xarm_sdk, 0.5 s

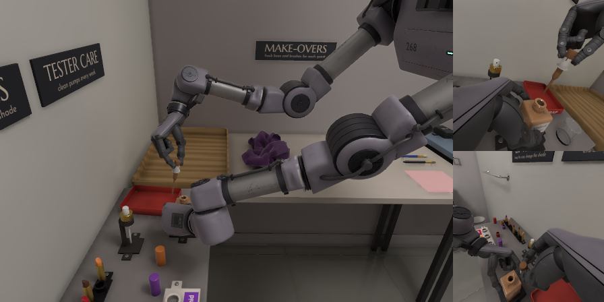R 624 -134 201, -27 37 -89, 85 53 -3, 2, tips 13 33 124, 21 57 126, 5 45 63, -12 43 56, -28 40 51. L 607 -92 71, -12 -81 -57, -99 16 -2, 31, tips 15 -14 124, 23 -77 125, 5 -45 63, -12 -43 55, -28 -40 51. Base. Camera 548 580 574, -8 -90 -43, -100 8 2
right.set_servo_cartesian([624.5, -133.8, 201.2, -178.1, -27.1, 121.4])
right.set_gripper_position(22)
right.move_thumb(13.4, 33.4, 124.1)
right.move_index(21.3, 56.8, 125.5)
right.move_middle(5.0, 44.9, 62.9)
right.move_ring(-11.8, 43.4, 55.6)
right.move_little(-27.7, 40.1, 50.9)
left.set_servo_cartesian([606.9, -91.6, 70.7, -178.4, -54.9, -100.3])
left.set_gripper_position(277)
left.move_thumb(14.7, -14.2, 124.3)
left.move_index(23.2, -76.5, 125.5)
left.move_middle(5.0, -44.6, 62.7)
left.move_ring(-11.8, -43.1, 55.4)
left.move_little(-27.7, -39.7, 50.6)
base.move(0.0, 0.0, 0.0)

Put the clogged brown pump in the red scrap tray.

right.set_servo_cartesian([642.5, -173.1, 156.0, -183.4, -8.8, 133.3])
right.set_gripper_position(0)
right.move_thumb(19.4, 50.4, 119.1)
right.move_index(19.3, 39.9, 118.4)
right.move_middle(5.0, 44.9, 62.8)
right.move_ring(-11.6, 43.5, 55.6)
right.move_little(-27.5, 40.2, 50.8)
left.set_servo_cartesian([613.6, -42.6, 117.9, -180.1, -55.0, -98.3])
left.set_gripper_position(414)
left.move_thumb(14.7, -4.3, 124.3)
left.move_index(24.4, -88.2, 125.6)
left.move_middle(5.0, -43.2, 71.4)
left.move_ring(-11.6, -40.4, 64.5)
left.move_little(-27.4, -37.8, 57.7)
base.move(0.0, 0.1, 0.0)
